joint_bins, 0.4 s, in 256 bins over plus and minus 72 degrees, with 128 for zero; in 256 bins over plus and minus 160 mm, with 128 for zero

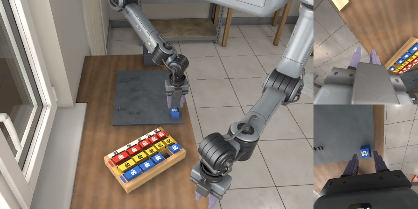R joints 4 47 -86 110 -16 -63 57, 76 -167 85, 0 0 -100, -71 70 0, 45. L joints 5 -2 1 92 -21 -97 20, 460 213 204, 0 0 -100, 0 -100 0, 30. Torso joints 623. Base. Camera 895 374 946, -59 -46 -66, -63 78 1

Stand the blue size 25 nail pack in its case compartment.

129 127 126 125 133 130 126 123 128 128 128 128 128 128 128 82 128 128 128 128
